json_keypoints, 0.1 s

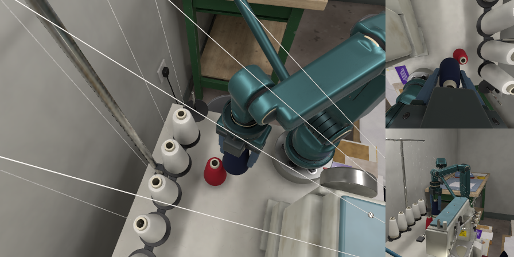R 191 -41 943, 0 0 -100, 50 -86 0, 51. Camera 321 96 1424, -15 -44 -89, -88 47 -9
{"arm": {"points": [191.4, -40.3, 1063.5, 173.1, -10.1, 943.4, 208.8, -71.6, 943.6]}}

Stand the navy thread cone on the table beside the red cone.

{"arm": {"points": [221.2, 2.3, 1025.3, 208.2, 30.1, 905.4, 234.4, -24.9, 905.3]}}
